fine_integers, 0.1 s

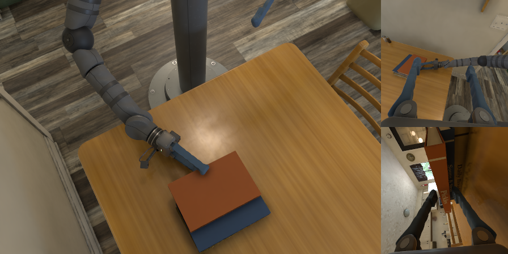R 708 -130 813, 76 64 -8, -6 -5 -100, 41. L 429 26 1182, 39 -83 -40, -90 -43 0, 124. Camera 994 -210 1806, -40 7 -91, 24 97 -3
70771,-12991,81267,-15334,7203,-6583,4091,42852,2621,118236,18807,-11876,12380,12400

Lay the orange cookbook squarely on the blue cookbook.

67443,-13550,82411,-15320,7179,-6578,4091,42843,2621,118219,18818,-11880,12377,12400
